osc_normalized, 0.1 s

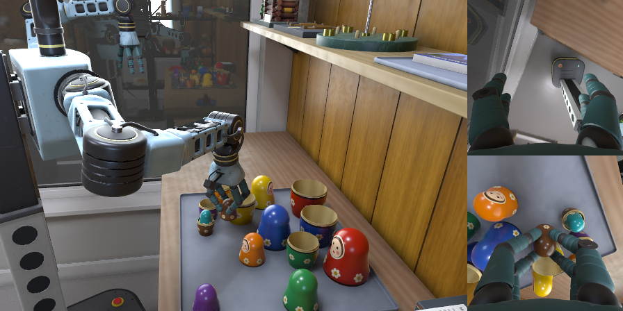R 335 -382 103, 10 5 -99, -45 89 0, 9, tips 20 -13 130, 19 13 130, -19 13 130, -19 -15 130. L 363 326 336, 0 0 -100, 0 -100 0, 112, tips 19 66 131, 19 -66 131, -19 -66 131, -19 66 131. Base. Camera -102 -1002 588, 53 74 -41, 82 -58 2

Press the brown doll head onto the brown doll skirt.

[-0.027, 0.034, 0.034, -0.001, -0.002, 0.110, 1.00, 0.000, 0.000, 0.000, 0.000, 0.000, 0.000, 0.000, 0.000, 0.000, 0.000, 0.000, 0.000, 0.000, 0.000, 0.000, 0.000, 0.000, 0.000, -1.00, 0.000, 0.000, 0.000, 0.000, 0.000, 0.000, 0.000, 0.000, 0.000, 0.000, 0.000, 0.000, 0.000, 0.000, 0.000]
